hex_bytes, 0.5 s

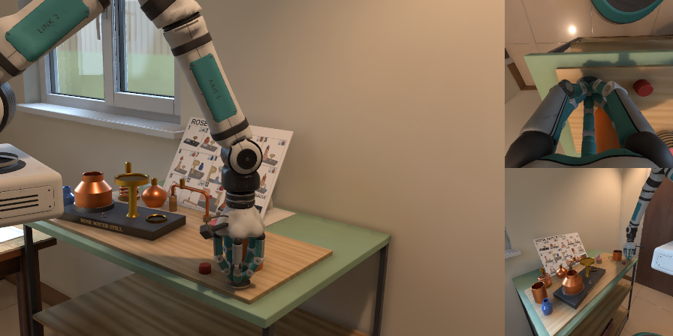R -15 452 972, 0 100 0, 6 0 100, 7, tips 0 -11 147, 10 -3 147, 7 9 147, -7 10 147, -11 -4 146. Base. Camera 492, 1 23 97, 100 -3 0

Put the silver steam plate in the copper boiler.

96A8823E5800800800FFF800800800800800800800800800800800800800800800800800800
